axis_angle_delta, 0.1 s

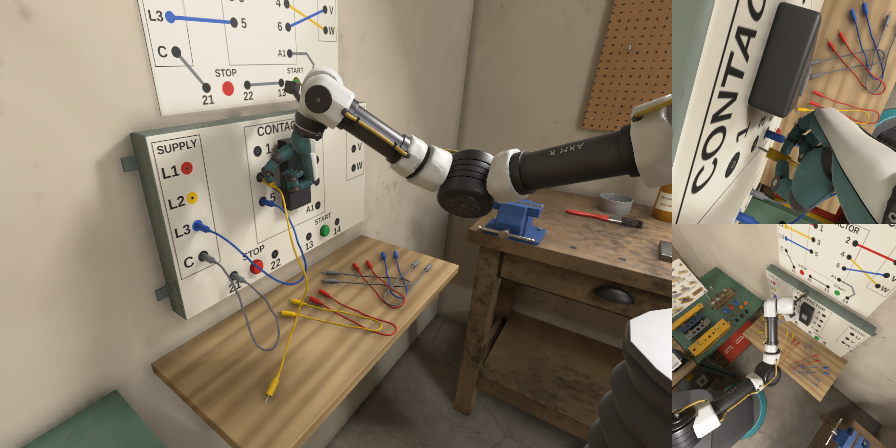R 525 -594 318, 80 14 -58, -47 -45 -76, 1, tips 18 35 107, 19 56 109, 6 45 62, -10 43 56, -22 42 51. Base. Camera 504 130 549, -15 -90 -41, -99 17 -2

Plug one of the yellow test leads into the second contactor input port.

position: 0.0 0.0 0.0; rotation: 0.70 0.25 0.67 0.1; gripper: 0.0; thumb: 0.1 0.7 -0.3; index: 0.1 -0.8 -0.5; middle: 0.0 -0.1 0.0; ring: 0.0 0.0 0.0; little: 0.1 -0.1 0.1
base: 0.0 0.0 0.0
